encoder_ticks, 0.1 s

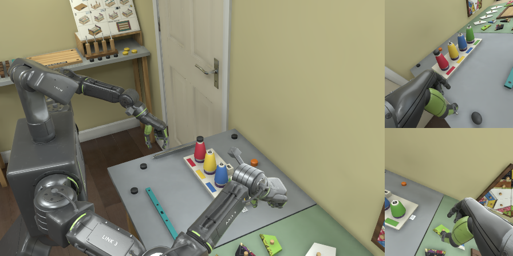R joints 83 52 -68 86 82 -65 31, 594 -235 195, -4 30 -95, 99 13 1, 23, tips 15 20 124, 15 73 125, 7 43 74, -10 40 66, -22 39 59. L joints 90 92 -100 127 85 -42 23, 377 290 83, -9 -26 -96, -95 30 1, 25, tips 15 -19 125, 15 -75 126, 7 -43 74, -10 -40 66, -22 -39 59. Torso joints 360. Base. Camera 196 -945 978, 22 81 -55, 96 -28 -3
2989,2639,1273,3027,2984,1309,2399,23,15,20,124,15,73,125,7,43,74,-10,40,66,-22,39,59,3068,3090,906,3489,3019,1570,2306,25,15,-19,125,15,-75,126,7,-43,74,-10,-40,66,-22,-39,59,360,0,0,2048

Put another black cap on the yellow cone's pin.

2989,2638,1273,3025,2984,1309,2398,24,16,20,124,15,73,125,7,43,74,-10,40,66,-21,39,60,3026,3135,882,3523,3098,1611,2150,24,15,-20,125,15,-75,126,7,-43,74,-10,-40,66,-21,-40,59,360,0,0,2048
